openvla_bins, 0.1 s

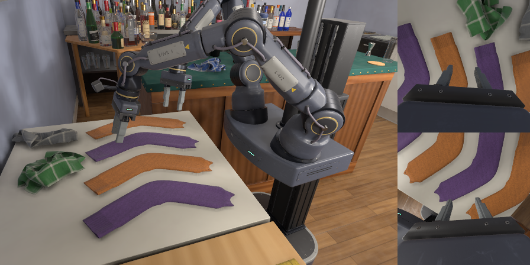R -99 -103 975, -16 95 26, -84 -26 47, 54. L -252 5 799, -31 89 33, -45 -45 77, 52. Base. Camera 1301, 4 -87 -49

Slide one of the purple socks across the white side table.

133 138 126 125 115 126 115 118 130 136 125 124 132 111 128 128 128
